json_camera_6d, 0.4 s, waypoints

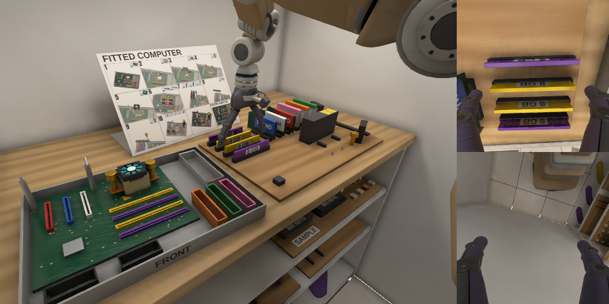R 885 -119 250, -2 87 48, -79 -31 53, 126, tips 0 -74 146, 0 74 147. L 43 -46 745, -2 87 49, -78 29 -56, 126, tips 0 81 142, 0 -81 143. Base. Camera 378, 2 -87 -49
{"right": {"position": [0.885, -0.119, 0.250], "rotation": [-0.613, 0.371, -0.698, -0.790, -0.313, 0.527], "gripper": 0.126, "thumb": [0.000, -0.074, 0.146], "index": [0.000, 0.074, 0.147]}, "left": {"position": [0.043, -0.046, 0.745], "rotation": [0.626, 0.392, -0.674, -0.780, 0.290, -0.555], "gripper": 0.126, "thumb": [0.000, 0.081, 0.142], "index": [0.000, -0.081, 0.143]}, "base": [0.000, 0.000, 0.000]}

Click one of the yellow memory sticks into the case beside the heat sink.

{"right": {"position": [0.885, -0.119, 0.250], "rotation": [-0.612, 0.372, -0.698, -0.790, -0.312, 0.527], "gripper": 0.126, "thumb": [0.000, -0.074, 0.146], "index": [0.000, 0.074, 0.147]}, "left": {"position": [0.044, -0.033, 0.752], "rotation": [0.625, 0.393, -0.675, -0.780, 0.290, -0.554], "gripper": 0.126, "thumb": [0.000, 0.082, 0.142], "index": [0.000, -0.081, 0.143]}, "base": [0.000, 0.000, 0.000]}
